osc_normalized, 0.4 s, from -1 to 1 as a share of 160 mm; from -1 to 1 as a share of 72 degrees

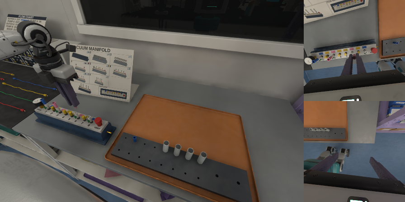R 307 -316 405, 0 0 -100, 0 -100 0, 128. L 346 503 174, 0 0 -100, 13 -99 0, 14. Base. Head 27 42. Camera 144 38 534, 66 34 -67, 45 -89 0

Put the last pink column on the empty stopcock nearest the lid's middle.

[0.000, 0.000, 0.000, 0.000, 0.000, 0.000, -1.00, -0.038, 0.054, -0.103, 0.000, 0.000, 0.000, 1.00, 0.000, 0.000, 0.000, 0.000, 0.000]
